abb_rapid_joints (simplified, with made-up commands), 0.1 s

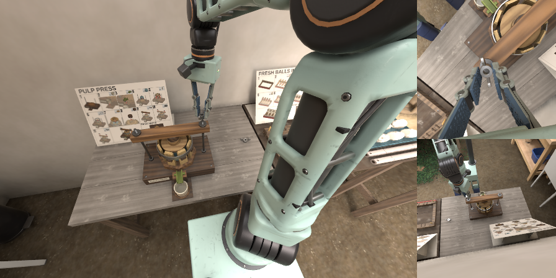R joints 28 8 38 103 0 76 -140, 414 64 306, -10 6 -99, 50 87 0, 22. Torso joints 337. Base. Camera -5 121 668, 62 -12 -78, -19 -98 0
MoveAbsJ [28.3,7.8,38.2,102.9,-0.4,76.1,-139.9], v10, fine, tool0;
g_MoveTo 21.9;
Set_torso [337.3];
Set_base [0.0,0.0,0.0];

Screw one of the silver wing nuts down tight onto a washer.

MoveAbsJ [28.1,8.5,38.2,103.0,-0.6,75.8,-139.9], v50, fine, tool0;
g_MoveTo 13.9;
Set_base [-0.1,-0.1,0.0];
